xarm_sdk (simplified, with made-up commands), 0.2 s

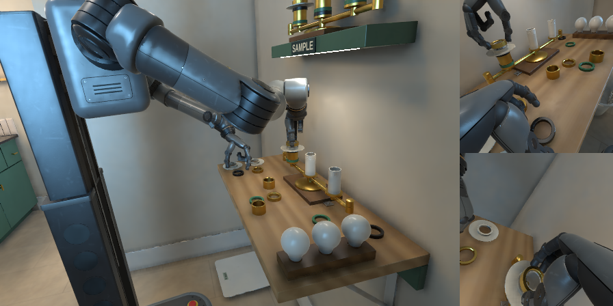R 604 39 134, 0 0 -100, 51 86 0, 41, tips 16 15 123, 26 72 125, 6 73 125, -13 41 58. L 419 142 34, -27 -30 -91, -79 61 4, 47, tips 16 -3 123, 27 -89 124, 6 -44 75, -13 -40 66. Base. Camera 124 -769 421, 27 91 -33, 95 -31 -9
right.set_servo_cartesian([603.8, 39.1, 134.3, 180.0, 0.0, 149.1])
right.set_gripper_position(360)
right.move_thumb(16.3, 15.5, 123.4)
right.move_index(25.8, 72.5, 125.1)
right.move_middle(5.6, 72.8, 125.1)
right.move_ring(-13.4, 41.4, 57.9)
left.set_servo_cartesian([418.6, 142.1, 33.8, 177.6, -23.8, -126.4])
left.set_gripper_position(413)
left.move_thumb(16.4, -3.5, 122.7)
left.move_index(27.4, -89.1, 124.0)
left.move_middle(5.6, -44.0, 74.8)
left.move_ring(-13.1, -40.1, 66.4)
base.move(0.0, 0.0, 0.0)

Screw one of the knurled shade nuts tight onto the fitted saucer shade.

right.set_servo_cartesian([604.1, 38.2, 132.2, 180.0, 0.0, 139.1])
right.set_gripper_position(230)
right.move_thumb(17.2, 21.5, 123.4)
right.move_index(25.9, 68.8, 124.6)
right.move_middle(5.6, 68.8, 124.3)
right.move_ring(-13.3, 41.4, 57.8)
left.set_servo_cartesian([418.4, 141.8, 34.0, 177.6, -23.8, -126.4])
left.set_gripper_position(408)
left.move_thumb(16.5, -3.3, 122.7)
left.move_index(27.0, -88.2, 123.9)
left.move_middle(5.6, -44.1, 74.9)
left.move_ring(-13.1, -40.1, 66.6)
